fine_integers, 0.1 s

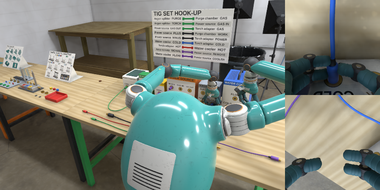R 425 -256 188, 10 -8 -99, 69 73 1, 31, tips 0 -25 130, 12 23 130, -12 24 130. L 583 -31 47, 14 -1 -99, 8 100 0, 8, tips 0 14 129, 12 -10 130, -12 -12 131. Base. Camera -663 -299 762, 75 49 -44, 52 -85 -7
42514,-25611,18770,11157,28016,-598,3119,0,-2463,12952,1152,2344,13042,-1152,2388,13012,58257,-3135,4699,1247,29945,-82,824,0,1443,12855,1151,-970,12982,-1152,-1211,13070,0,0,0

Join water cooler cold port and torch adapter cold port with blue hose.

42482,-25618,18780,11155,28013,-595,3170,0,-2500,12967,1152,2404,13050,-1152,2462,13003,58156,-3195,4767,1258,29942,-88,1215,0,1946,12905,1152,-1872,12983,-1151,-1812,12968,21,-7,-2
